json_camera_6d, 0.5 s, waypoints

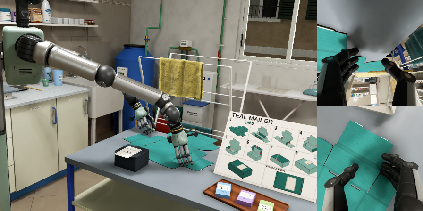R 135 256 1501, 33 92 21, -18 28 -94, 56, tips 0 -38 145, 23 36 146, 0 36 146, -23 36 146. L -42 139 1898, 55 83 1, 41 -28 86, 56, tips 0 37 145, 23 -35 146, 0 -36 147, -23 -36 147. Base. Camera 639, 5 -97 -25
{"right": {"position": [0.135, 0.256, 1.501], "rotation": [0.929, -0.271, -0.254, -0.175, 0.281, -0.943], "gripper": 0.056, "thumb": [0.000, -0.038, 0.145], "index": [0.023, 0.036, 0.146], "middle": [0.000, 0.036, 0.146], "ring": [-0.023, 0.036, 0.146]}, "left": {"position": [-0.042, 0.139, 1.898], "rotation": [-0.725, 0.472, 0.502, 0.414, -0.285, 0.865], "gripper": 0.056, "thumb": [0.000, 0.037, 0.145], "index": [0.023, -0.035, 0.146], "middle": [0.000, -0.036, 0.147], "ring": [-0.023, -0.036, 0.147]}, "base": [0.000, 0.000, 0.000]}

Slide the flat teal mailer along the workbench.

{"right": {"position": [0.130, 0.255, 1.513], "rotation": [0.929, -0.270, -0.253, -0.175, 0.281, -0.943], "gripper": 0.056, "thumb": [0.000, -0.038, 0.145], "index": [0.023, 0.036, 0.146], "middle": [0.000, 0.036, 0.146], "ring": [-0.023, 0.036, 0.146]}, "left": {"position": [-0.053, 0.141, 1.897], "rotation": [-0.725, 0.466, 0.507, 0.415, -0.291, 0.862], "gripper": 0.056, "thumb": [0.000, 0.038, 0.145], "index": [0.023, -0.036, 0.147], "middle": [0.000, -0.036, 0.147], "ring": [-0.023, -0.036, 0.147]}, "base": [0.000, 0.000, 0.000]}
